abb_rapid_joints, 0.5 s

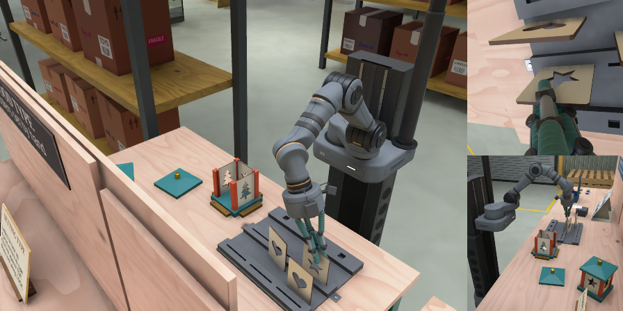R joints -56 51 35 89 11 68 -60, 553 290 103, 0 42 -91, 50 -78 -36, 9. Torso joints 730. Base. Camera 1196 726 914, -53 -65 -54, -76 64 -3
MoveAbsJ [-55.7,50.7,35.1,88.8,11.1,67.7,-60.2], vmax, fine, tool0;
g_MoveTo 9.2;
Set_torso [730.1];
Set_base [0.0,0.0,0.0];

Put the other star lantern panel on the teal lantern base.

MoveAbsJ [-53.2,49.1,31.3,87.6,7.7,73.5,-60.2], vmax, fine, tool0;
g_MoveTo 0.1;
